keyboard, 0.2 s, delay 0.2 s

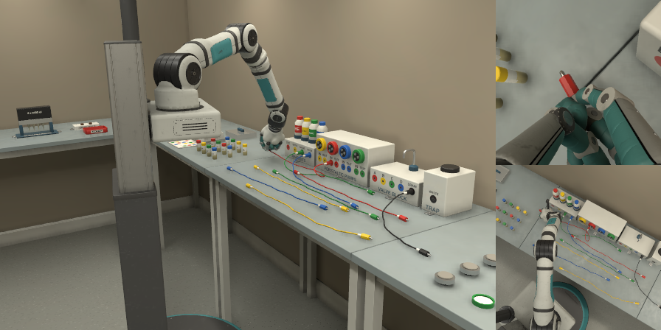R 82 530 2146, -15 77 62, 18 64 -75, 19, tips 0 30 93, 8 -2 147, -4 -9 129, 7 -12 111, -10 -2 148. Base. Camera 578, -1 27 96, 100 3 0

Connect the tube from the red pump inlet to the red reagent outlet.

> d2 r6 s9 k3 e12 z5
